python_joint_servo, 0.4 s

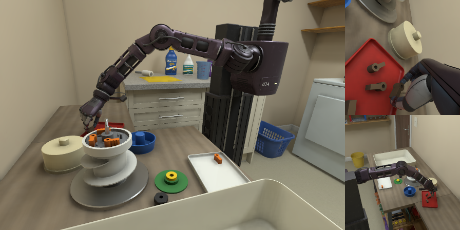R joints 52 119 -142 63 60 31 54, -74 -729 843, -20 -21 -96, 74 -67 0, 17, tips 13 19 104, 12 60 105, 5 37 53, -9 36 47, -18 35 43. Torso joints 608. Base. Camera 645 -721 1139, -85 41 -34, 42 91 4
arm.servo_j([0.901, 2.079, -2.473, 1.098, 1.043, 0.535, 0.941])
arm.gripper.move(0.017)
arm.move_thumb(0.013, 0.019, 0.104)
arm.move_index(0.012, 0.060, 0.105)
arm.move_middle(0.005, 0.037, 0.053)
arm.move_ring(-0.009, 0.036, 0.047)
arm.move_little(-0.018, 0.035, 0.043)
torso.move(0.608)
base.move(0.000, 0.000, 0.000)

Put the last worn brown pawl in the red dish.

arm.servo_j([0.999, 2.056, -2.545, 1.067, 1.053, 0.512, 0.910])
arm.gripper.move(0.001)
arm.move_thumb(0.014, 0.029, 0.102)
arm.move_index(0.013, 0.048, 0.102)
arm.move_middle(0.005, 0.038, 0.053)
arm.move_ring(-0.009, 0.035, 0.047)
